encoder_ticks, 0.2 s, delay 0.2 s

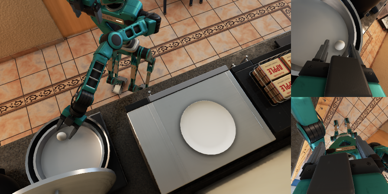R joints 163 2 -112 65 -18 110 -119, 284 13 374, 0 0 -100, 0 -100 0, 94. L joints 115 -23 140 40 79 46 158, 752 63 142, 69 -33 -65, -17 -94 30, 60. Torso joints 197. Camera 814 484 1072, -35 -14 -93, -36 93 0
3903,2074,773,2783,1847,3299,691,94,3362,1789,3638,2504,2942,2567,3843,60,197

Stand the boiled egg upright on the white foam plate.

3903,2075,773,2787,1847,3296,692,94,3352,1789,3627,2494,2969,2565,3841,60,198
